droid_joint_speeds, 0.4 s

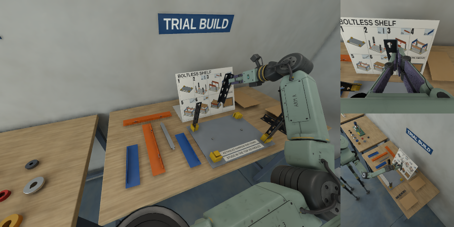R joints 96 89 -54 70 -77 71 -28, 675 -542 262, 85 2 -52, 3 -100 1, 2. Torso joints 617. Base. Head -20 39. Camera 237 -29 507, 73 -26 -63, -34 -94 0

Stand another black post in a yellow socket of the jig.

[-0.05, 0.05, 0.10, -0.69, 0.13, 0.20, -0.57, 1.00, 0.000, 0.000, 0.000, 0.000, 0.00, 0.00]
